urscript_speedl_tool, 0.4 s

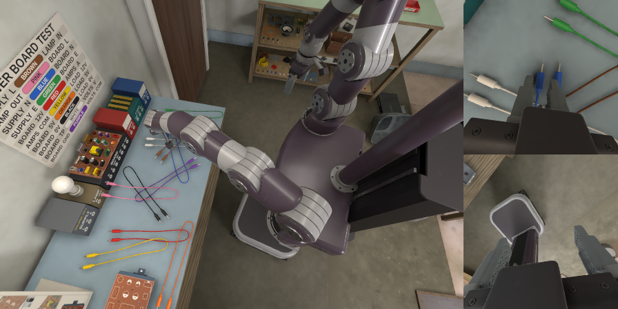R 283 647 645, 0 100 0, 68 0 73, 94. L -272 831 529, -11 91 41, 96 -1 27, 23. Base. Camera 872, 3 90 44, 100 -4 0

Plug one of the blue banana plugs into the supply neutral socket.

speedl(in_tool([0.000, 0.000, 0.000, 0.00, 0.00, 0.00]), a=5) # right
rq_move(0) # right
speedl(in_tool([-0.017, 0.001, 0.042, 0.01, -0.05, -0.01]), a=5) # left
rq_move(193) # left
set_base([0.000, 0.000, 0.000])
